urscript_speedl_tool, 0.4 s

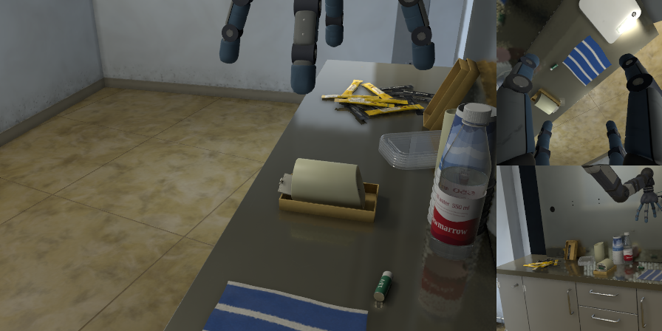R 63 112 444, 2 100 -4, -96 3 28, 150, tips 0 -86 147, 86 0 147, 0 86 147, -86 0 147. Base. Camera 453, -1 45 89, 100 2 0

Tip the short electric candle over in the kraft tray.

speedl(in_tool([0.000, 0.000, 0.000, 0.00, 0.00, 0.00]), a=5)
rq_move(0)
set_thumb([0.000, 0.000, 0.000])
set_index([0.000, 0.000, 0.000])
set_middle([0.000, 0.000, 0.000])
set_ring([0.000, 0.000, 0.000])
set_base([0.017, 0.019, 0.000])
